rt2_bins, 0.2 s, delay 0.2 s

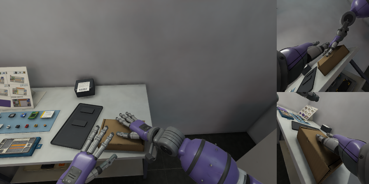R 500 34 11, 14 34 -93, 74 59 33, 50, tips 70 87 87, 34 146 93, 6 157 98, -23 148 93. L 379 135 76, 60 -18 -78, -71 33 -62, 49, tips 69 -87 87, 34 -145 95, 6 -157 97, -23 -148 93. Base. Camera 189 0 549, 76 0 -65, 0 -100 0

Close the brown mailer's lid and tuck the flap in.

0 127 128 137 127 126 129 123 128 128 128 128 128 128 128 128 128 128 128 128 162 145 136 124 125 142 126 128 128 128 128 128 128 128 128 128 128 128 128 128 128 128
